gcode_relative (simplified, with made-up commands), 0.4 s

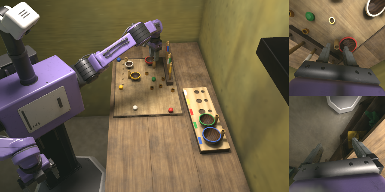R 355 -161 182, 0 0 -100, 0 100 0, 94. L 0 756 97, 0 0 -100, -98 19 0, 42. Base. Camera 930 -194 1058, -52 49 -70, 68 73 0

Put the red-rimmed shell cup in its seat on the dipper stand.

T2 G91 G1 X-0.2 Y0.2 Z-6.4
